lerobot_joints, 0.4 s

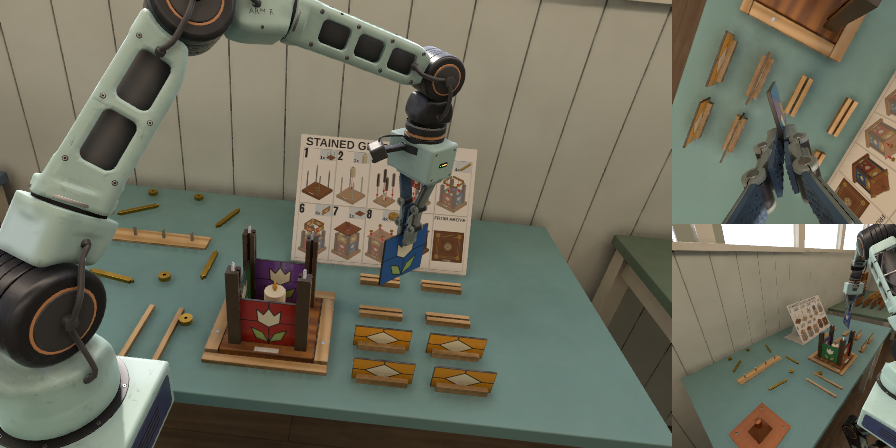R joints 24 37 -42 80 26 71 -19, 393 -430 226, 2 -1 -100, 75 66 1, 3. Torso joints 356. Base. Camera -325 -319 657, 86 2 -51, 7 -99 8
{"j1.pos": 23.7, "j2.pos": 37.2, "j3.pos": -41.7, "j4.pos": 79.8, "j5.pos": 26.1, "j6.pos": 71.2, "j7.pos": -18.9, "grip.pos": 2, "t1.pos": 356.5, "forward.pos": 0.0, "left.pos": 0.0, "turn_left.pos": 0.0}

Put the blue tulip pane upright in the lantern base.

{"j1.pos": 18.8, "j2.pos": 28.2, "j3.pos": -40.0, "j4.pos": 87.4, "j5.pos": 19.2, "j6.pos": 70.6, "j7.pos": -30.2, "grip.pos": 0, "t1.pos": 356.5, "forward.pos": -0.1, "left.pos": -0.2, "turn_left.pos": 0.0}
